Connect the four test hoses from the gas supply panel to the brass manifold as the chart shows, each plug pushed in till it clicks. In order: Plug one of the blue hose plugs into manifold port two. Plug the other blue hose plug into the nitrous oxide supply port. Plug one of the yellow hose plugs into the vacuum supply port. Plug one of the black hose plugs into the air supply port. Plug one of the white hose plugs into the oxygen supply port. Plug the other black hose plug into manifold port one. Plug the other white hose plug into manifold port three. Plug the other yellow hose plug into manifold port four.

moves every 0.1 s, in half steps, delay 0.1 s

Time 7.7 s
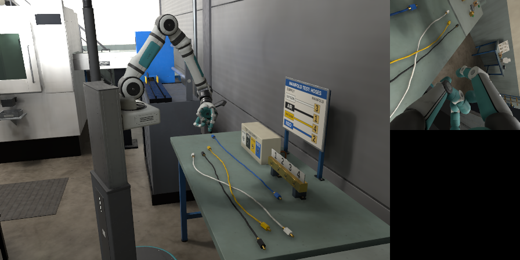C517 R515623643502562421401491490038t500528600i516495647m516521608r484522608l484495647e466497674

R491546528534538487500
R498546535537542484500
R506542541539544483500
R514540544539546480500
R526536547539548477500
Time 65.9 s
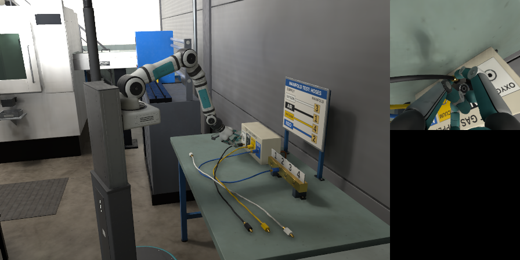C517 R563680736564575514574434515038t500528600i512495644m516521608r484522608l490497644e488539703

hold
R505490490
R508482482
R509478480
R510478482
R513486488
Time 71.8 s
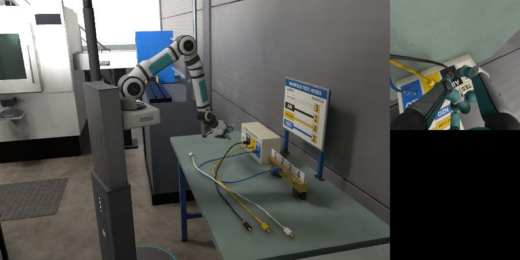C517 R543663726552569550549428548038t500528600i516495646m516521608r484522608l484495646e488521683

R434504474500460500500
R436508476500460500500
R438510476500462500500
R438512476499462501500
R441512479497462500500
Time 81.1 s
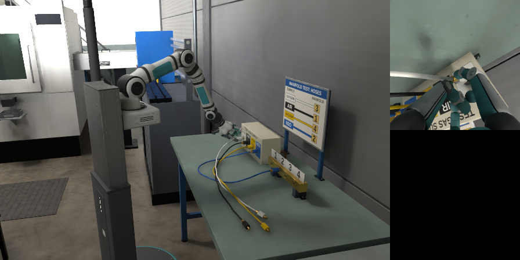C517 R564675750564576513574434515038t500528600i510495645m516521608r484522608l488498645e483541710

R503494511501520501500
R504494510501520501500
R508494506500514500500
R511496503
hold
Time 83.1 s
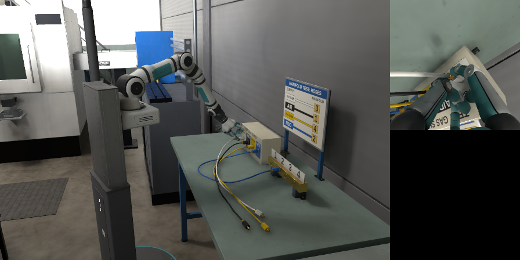C517 R569674754564577503577436504038t500528600i509487644m516521608r484522608l488491646e483544712

R486504494i486508491l516504491
R489502494i485505491l516500491
hold
hold
Ri501499498l497498499
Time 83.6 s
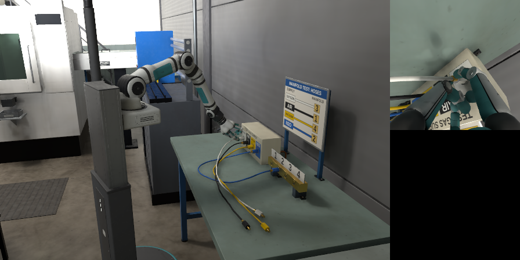C517 R567675753565576503576435503038t500528600i511494645m516521608r484522608l489498645e482543712

Ri509497500l491497500
hold
R497496497i509497500l491497500
Ri502501501l499499501
Ri498503502l503500501
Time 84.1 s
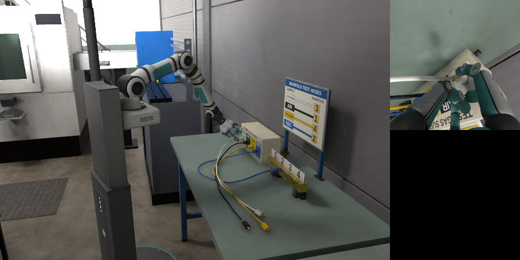C517 R566675753565576503576435504038t500528600i519491644m516521608r484522608l480494645e482543712

Ri495504501
Ri496503501l504501501
hold
hold
R486486494500502500500
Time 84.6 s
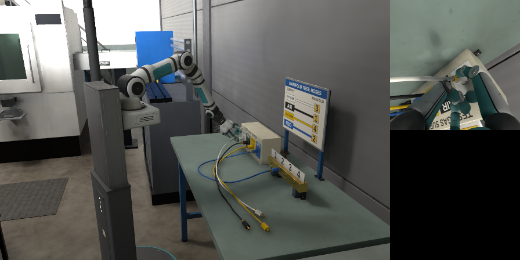C517 R566675753565576503576435504038t500528600i516495646m516521608r484522608l484495647e482543712

R473470489500506497500
R458456482500510494500
R450450470500514494500
R458456449500516497500
R472470427500520497500
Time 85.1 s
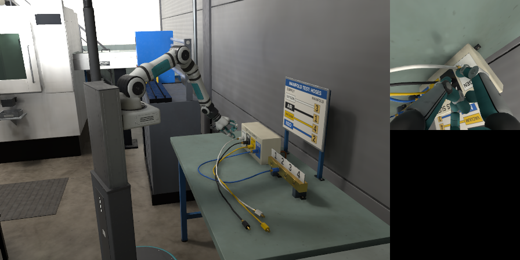C517 R557665749568574498574432497038t500528600i515495646m516521608r484522608l484495647e476531712

R486488406497520497500
R492496395497520497500
R493498391499520499500
R494498390499520499500
R494500390499520499500
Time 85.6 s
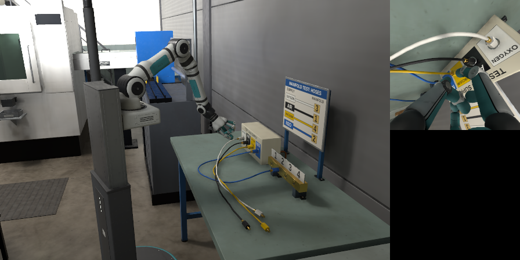C517 R554663723567572485571431485038t500528600i515495646m516521608r484522608l484495647e479525704

R496500391499520499500
R496498391499518499500
R494498392499518499500
R493498391499520499500
R494500390499520499500
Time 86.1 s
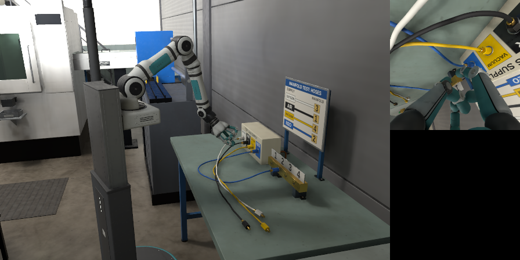C517 R553663694565571473566430474038t500528600i515495646m516521608r484522608l484495647e484522693

R494500390499518499500
R494498390497518497500
R496498391497520497500
R494498392499520499500
R494498392499520499500
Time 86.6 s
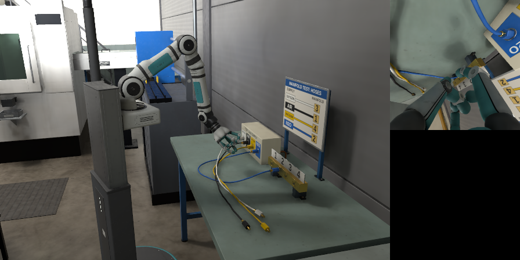C517 R552663665560570461560428464038t500528600i515495646m516521608r484522608l484495647e489521679

R493498391499518499500
R493500391499518499500
R494500392497520497500
R494498392497520497500
R494498392499520499500
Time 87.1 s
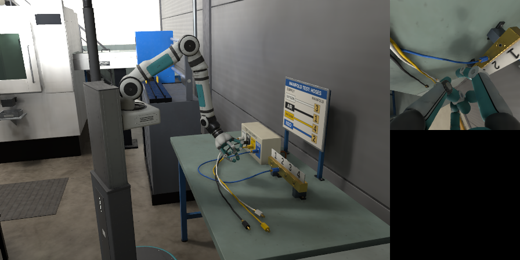C517 R550663636553568450551427455038t500528600i515495646m516521608r484522608l484495647e493521662

R494498392499518499500
R494500392499518499500
R494500392497522497500
R493502394497526497500
R493504394500526497500
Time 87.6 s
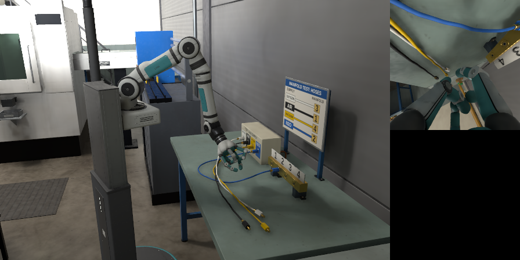C517 R549663606544567440541426447038t500528600i515495646m516521608r484522608l484495647e494524645

R493508394501524499500
R490512394500518500500
R490514394501514501500
R489516395504514502500
R489518395504514502500
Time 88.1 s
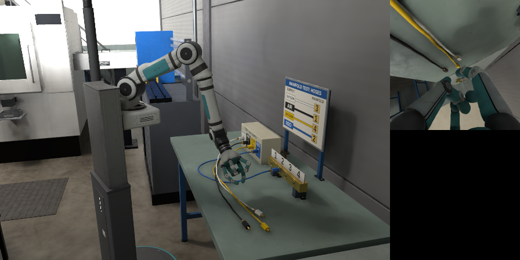C517 R547667578533568434531427439038t500528600i515495646m516521608r484522608l484495647e493529629

R487522399504514502500
R488524406504516502500
R491522421504514502500
R492516436501512501500
R493510455500508500500
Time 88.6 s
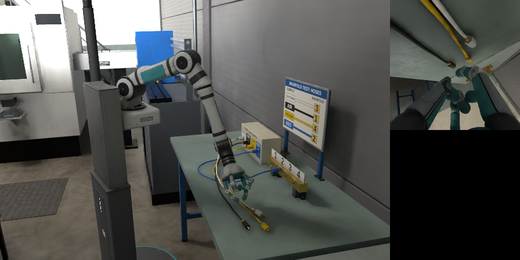C517 R545673553523571434523430433038t500528600i515495646m516521608r484522608l484495647e491538615

R495506472500506500500
R496502487
R497500497
hold
hold
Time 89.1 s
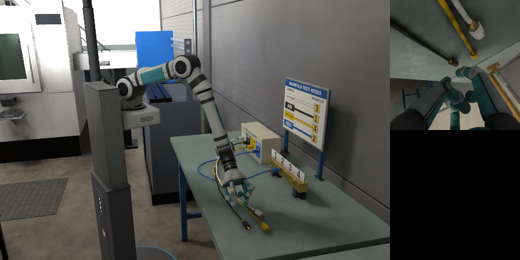C517 R544675547520571433521430432038t500528600i515495646m516521608r484522608l484495647e490540613

hold
hold
R497498506
hold
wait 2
R497510491
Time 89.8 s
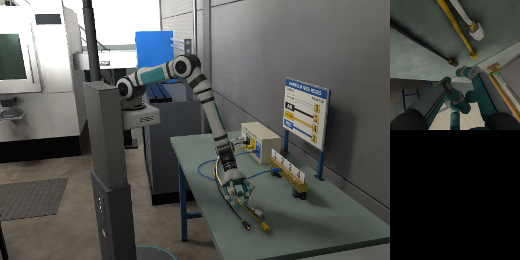C517 R544675548520571433521430432038t500528600i515495646m516521608r484522608l484495647e490540614

R500524483501498499500
R501536477
R502538476501498499500
R501530480500498500500
R499522487
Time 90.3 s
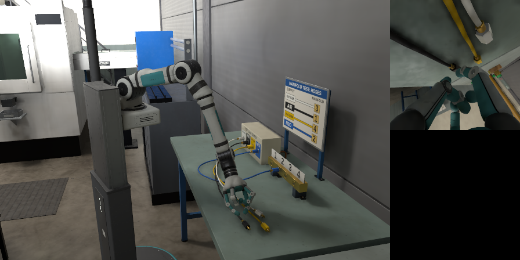C517 R545683543521572434522431431038t500528600i515495646m516521608r484522608l484495647e491549610

R500520494
R500520494
R500520494
R499516496
R499508499
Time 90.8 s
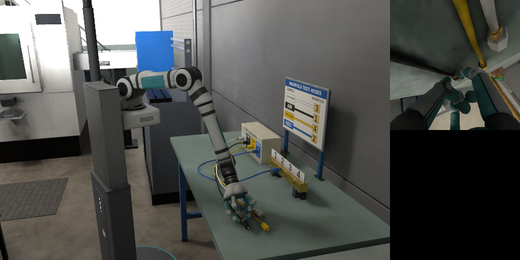C517 R545689541521572434522431432038t500528600i515495646m516521608r484522608l484495647e492554608

Ri501499501l500498500
Ri502498502l500496501
Ri503497503l499495501
Ri491501499l510499499
Ri482504489l517503490
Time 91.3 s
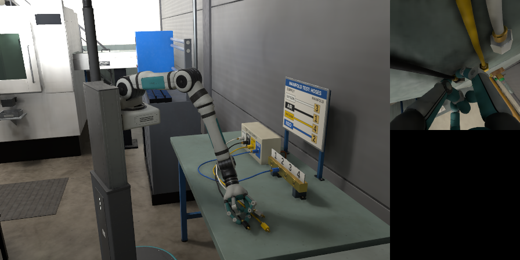C517 R545689540521572434522430432038t500528600i515496646m516521608r484522608l485496646e491555608

Rl515504491
Ri485502489l512501492
Ri486500491l513499493
hold
hold
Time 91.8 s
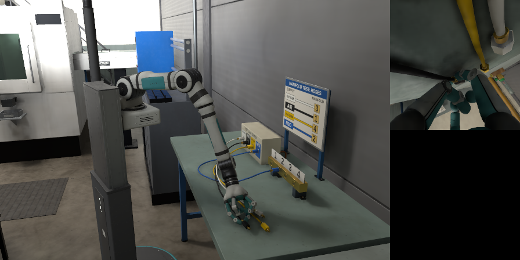C517 R545690540521572434522430432038t500528600i511498644m516521608r484522608l488498645e492555608

hold
hold
hold
R501484507499494499500
R504466513497488497500
R509448521494484497500
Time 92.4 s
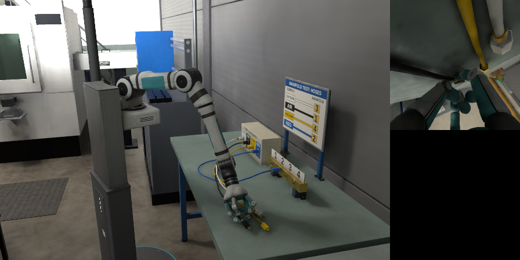C517 R546688541524571434524430433038t500528600i511498644m516521608r484522608l488496646e491552609

R512442530494482497500
R514446541494480497500
R514458550496478498500
R514474561497474500500
R514482570499468499500
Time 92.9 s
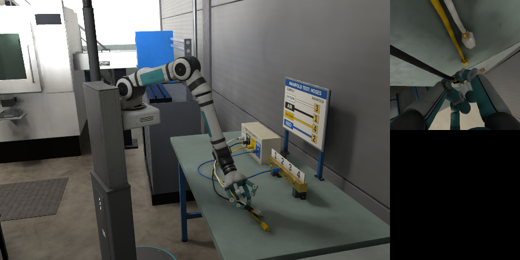C517 R550675551537568437534427441038t500528600i510498644m516521608r484522608l488495646e490540614

R515486585499466499500
R517488597500466500500
R520490602501466499500
R518488601501466499500
R518488601500466500500
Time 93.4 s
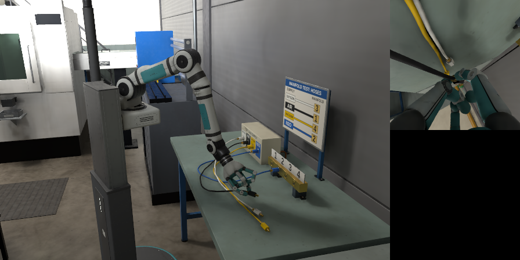C517 R555673576555567451550426455038t500528600i510498644m516521608r484522608l488495646e492533622

R521488601500466500500
R520488602501466499500
R518488601501466499500
R520488600501466499500
R520488600500466500500
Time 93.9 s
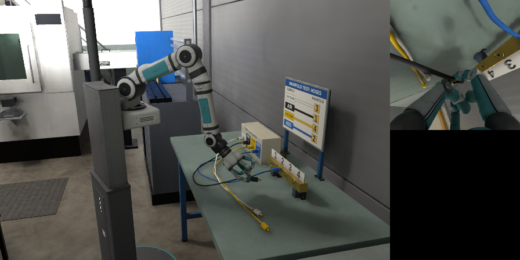C517 R562670604568567470561426472038t500528600i510498644m516521608r484522608l488495646e494529632

R518490601500466500500
R520488600501466499500
R519492587501464499500
R518496574500466500500
R519504564500470500500
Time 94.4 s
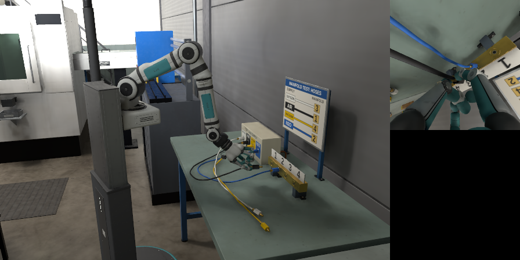C517 R568668630574567492567426493038t500528600i510498644m516521608r484522608l488495646e495528640

R525510559500476503500
R530522555500478506500
R534530550501480507500
R533536543501480507500
R530534532500482506500
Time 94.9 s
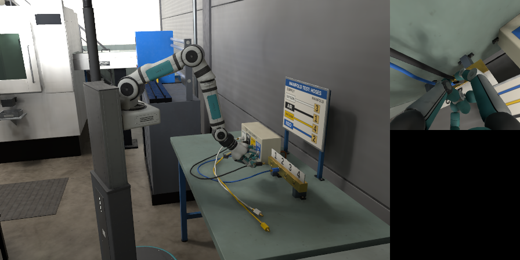C517 R576674645571570508570429507038t500528600i510498644m516521608r484522608l488495646e499534645

R523526522498486504500
R514516515500490503500
R505506509
hold
R497498500
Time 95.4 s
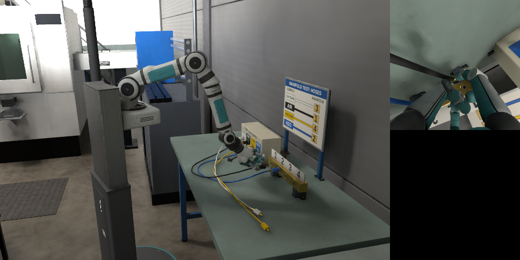C517 R581680650567573514571431514038t500528600i510498644m516521608r484522608l488495646e501539646

hold
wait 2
R502488496
R506478492
R510474490
R510478493
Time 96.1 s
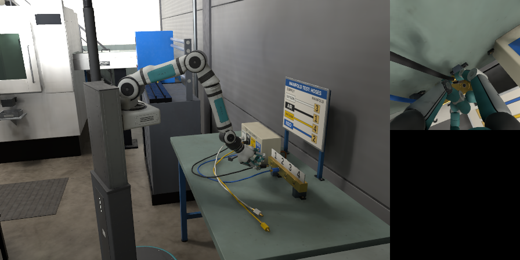C517 R582677649567573514571431514038t500528600i510498644m516521608r484522608l488495646e500537645

R510484496
R510492499
R511496500
R511498503500498500500
R510498502500496497500
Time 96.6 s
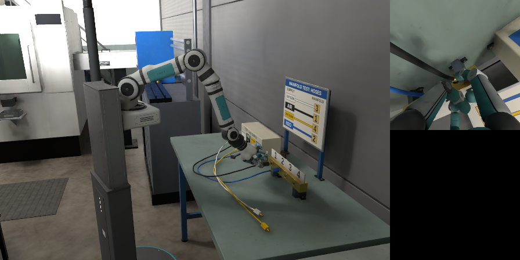C517 R585675648567573514571431514038t500528600i510498644m516521608r484522608l488495646e500537645

R508498500502496496500
R510496502
R513494502
hold
hold
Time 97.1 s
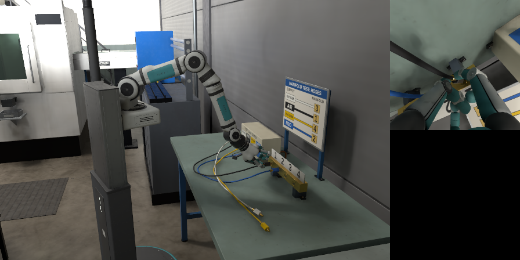C517 R587675648568572516570430515038t500528600i510495644m516521608r484522608l488492646e501538644

hold
R513492502
R520490503
R521490505
R523488503
R525488504
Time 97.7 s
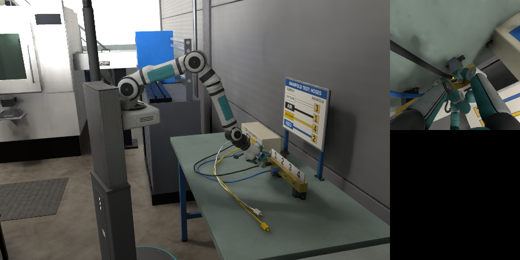C517 R589674649567572516571431516038t500528600i510493644m516521608r484522608l488490646e501538645

R528488506i487507492l513509492
R528490506l514509492
R530490505
hold
hold
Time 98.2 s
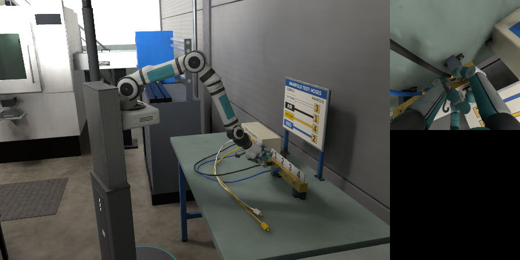C517 R591673649567573516571431516038t500528600i510489644m516521608r484522608l488486646e501539645

R510498502
R499502499
R489506497
R486504497
R489502497
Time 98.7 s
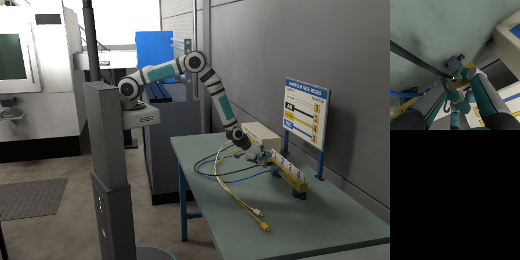C517 R589674649568572516570430516038t500528600i510496644m516521608r484522608l488493646e501539645

Ri487501493l514502492
Ri487499493l514500493
hold
Ri504498499l497499500
Ri509497500l496499499
Rl494499499
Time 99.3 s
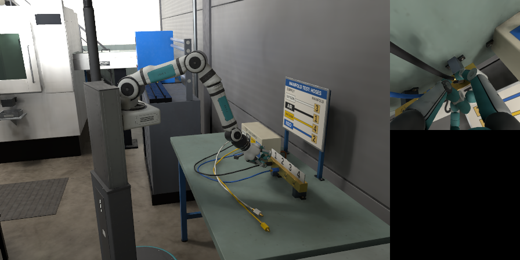C517 R589675649568571516570430516038t500528600i512498644m516521608r484522608l487495646e501539644

Ri509498500
Ri503499501l499500501
Ri498500502l501501501
Ri495500502l502501501
hold
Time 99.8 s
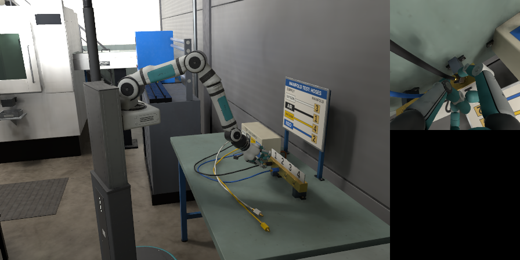C517 R588675648568571516570430515038t500528600i519495646m516521608r484522608l483494646e501539644

Ri497500501
hold
hold
R486486500500506497500
R472474496500512494500
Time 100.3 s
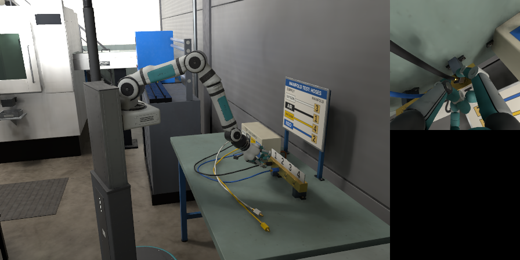C517 R587674648569571515570430514038t500528600i516495647m516521608r484522608l484495647e500538645

R458460490500518492500
R450452482500524489500
R453458465499530490500
R460470449499534493500
R472484430500536497500
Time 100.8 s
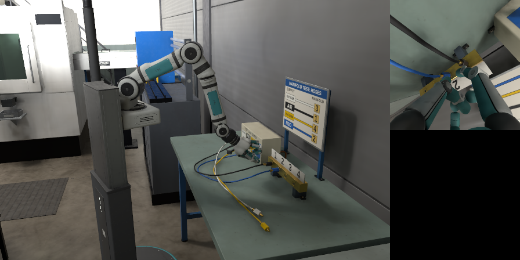C517 R577664640576565498565424498038t500528600i515495647m516521608r484522608l485495647e496527646

R478492413500538500500
R480498403500540500500
R480500400499540499500
R480502403499540499500
R477506406500538500500
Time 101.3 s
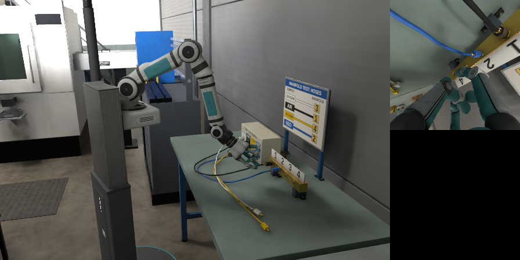C517 R572664615571565472560424476038t500528600i515495647m516521608r484522608l485495647e494527640

R474512406501538501500
R473516404503540503500
R470518404504540504500
R467520407503538506500
R466524411503538506500
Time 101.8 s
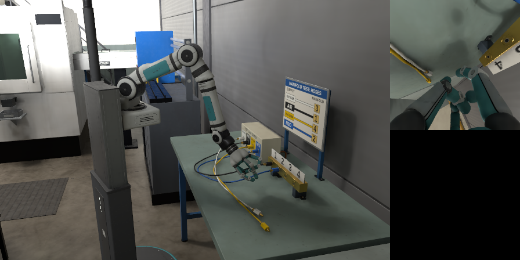C517 R564669589555568451550427454038t500528600i515495647m516521608r484522608l485495647e494531631

R467524416504536504500
R469524427504532504500
R473518440503526503500
R480512458501520501500
R488506473501512501500
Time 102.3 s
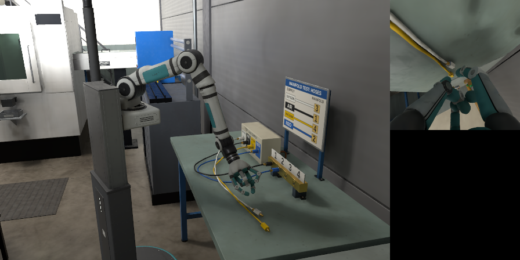C517 R557675571538571441538430440038t500528600i515495647m516521608r484522608l485495647e494537624

R492502488
R494498497500502500500
hold
R499498501
R500500500
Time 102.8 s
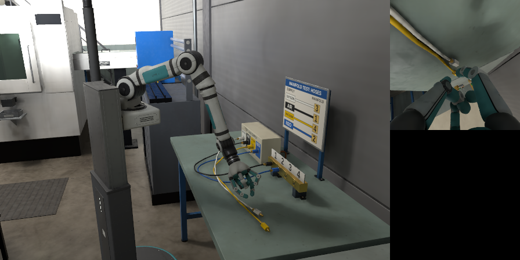C517 R556675569536572440537430439038t500528600i515495647m516521608r484522608l485495647e494537623

R503512492
R507524485
R510534479
R512536478497500500500
R509530483
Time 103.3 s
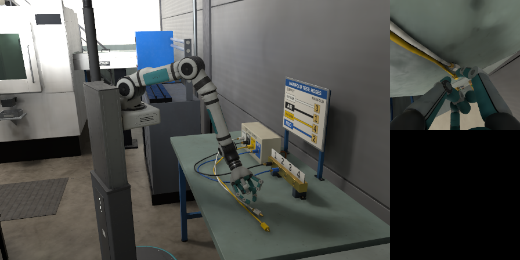C517 R559682565536571440537430439038t500528600i515495647m516521608r484522608l485495647e496546621

R506522489
R503518492
R500520494
R502518496
R500516497
